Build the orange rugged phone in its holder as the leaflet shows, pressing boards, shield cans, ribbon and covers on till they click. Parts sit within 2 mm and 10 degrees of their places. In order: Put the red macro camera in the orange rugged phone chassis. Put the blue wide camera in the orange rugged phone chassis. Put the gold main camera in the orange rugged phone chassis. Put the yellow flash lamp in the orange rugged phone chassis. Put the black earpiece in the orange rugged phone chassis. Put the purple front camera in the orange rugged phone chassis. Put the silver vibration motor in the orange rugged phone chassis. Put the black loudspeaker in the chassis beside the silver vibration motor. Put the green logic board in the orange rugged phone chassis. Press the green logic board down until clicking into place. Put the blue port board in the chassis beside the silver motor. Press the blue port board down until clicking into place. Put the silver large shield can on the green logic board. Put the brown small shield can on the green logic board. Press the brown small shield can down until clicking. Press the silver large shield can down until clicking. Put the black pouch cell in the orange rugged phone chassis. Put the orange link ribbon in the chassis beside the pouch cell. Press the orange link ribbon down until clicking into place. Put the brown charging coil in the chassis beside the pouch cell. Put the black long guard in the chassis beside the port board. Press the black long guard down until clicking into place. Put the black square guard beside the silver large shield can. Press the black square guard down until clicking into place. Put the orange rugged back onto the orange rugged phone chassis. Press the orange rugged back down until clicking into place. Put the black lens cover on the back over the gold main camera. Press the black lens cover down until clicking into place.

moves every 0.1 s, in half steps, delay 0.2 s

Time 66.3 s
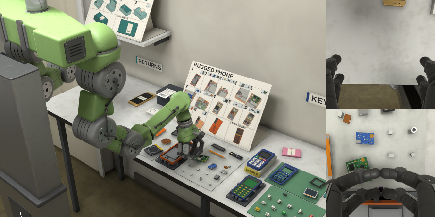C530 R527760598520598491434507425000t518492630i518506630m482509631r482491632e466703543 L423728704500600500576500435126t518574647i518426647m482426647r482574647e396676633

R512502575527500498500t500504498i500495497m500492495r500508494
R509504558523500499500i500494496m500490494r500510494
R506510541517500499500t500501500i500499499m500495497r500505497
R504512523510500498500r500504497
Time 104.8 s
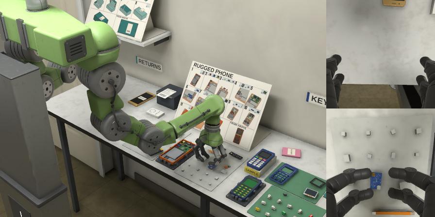C530 R542762588493599491427501568024t518480630i518520630m482519631r482480631e484702549 L424728704500600500576500435126t518574647i518426647m482426647r482574647e396676633

hold
hold
hold
hold
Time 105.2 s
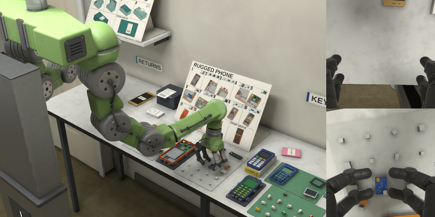C530 R543764586492599493432500573024t518480630i518520630m482520631r482480631e484703548 L423728704500600500576500435126t518574647i518426647m482426647r482574647e396676633

R499510499e503514503
R499520499
R499520499
R500508500t500503500i500497500m500497500r500503500
Rt500505500i500495500m500495500r500505500
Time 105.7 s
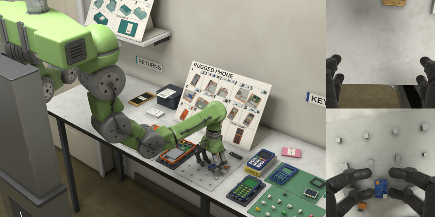C530 R543766586492599493432500573024t518480630i518520630m482520631r482480631e483706548 L423728704500600500576500435126t518574647i518426647m482426647r482574647e396677633

R499500499m500495500r500505500
Rt500504500i500495500m500495500r500505500
Ri500495500m500499500r500501500
Rt500503500m500500499
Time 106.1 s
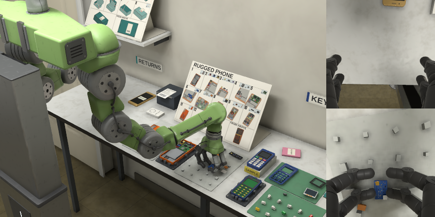C530 R543767587492599493432500573015t518484630i518515630m482516631r482484631e484706548 L423728704500600500576500435126t518574647i518426647m482426647r482574647e396677633

Rt500503500
Rt500500499i500498499m500495498r500505498
Rt500501498i500496497m500492497r500508496
Rt500502498i500494496m500489496r500510495
